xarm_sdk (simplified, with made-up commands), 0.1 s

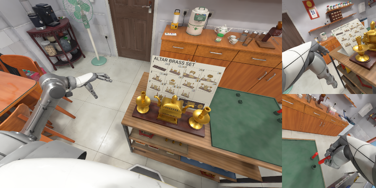R 679 -708 188, 1 0 -100, 76 -65 1, 7, tips 16 37 134, 25 59 135, 6 62 135, -11 46 61. L 469 360 178, 25 -38 -89, -88 30 -37, 104, tips 9 10 133, 25 -112 135, 6 -113 135, -11 -113 131. Base. Camera 127 22 652, 60 19 -77, 30 -95 0
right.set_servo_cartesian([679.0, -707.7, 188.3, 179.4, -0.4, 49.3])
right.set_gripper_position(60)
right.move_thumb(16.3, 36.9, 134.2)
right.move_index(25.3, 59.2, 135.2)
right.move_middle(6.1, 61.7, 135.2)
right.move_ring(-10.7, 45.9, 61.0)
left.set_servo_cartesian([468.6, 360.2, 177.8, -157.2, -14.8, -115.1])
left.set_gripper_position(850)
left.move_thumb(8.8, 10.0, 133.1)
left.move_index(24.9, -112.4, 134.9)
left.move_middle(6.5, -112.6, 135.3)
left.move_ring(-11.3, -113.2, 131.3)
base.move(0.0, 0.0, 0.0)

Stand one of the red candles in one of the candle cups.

right.set_servo_cartesian([678.3, -705.9, 243.1, 179.8, -0.1, 49.5])
right.set_gripper_position(0)
right.move_thumb(15.3, 46.4, 131.7)
right.move_index(24.7, 56.0, 134.7)
right.move_middle(6.0, 57.1, 133.3)
right.move_ring(-10.7, 46.0, 61.0)
left.set_servo_cartesian([468.5, 360.3, 177.9, -157.2, -14.9, -115.1])
base.move(0.1, -0.1, 0.0)
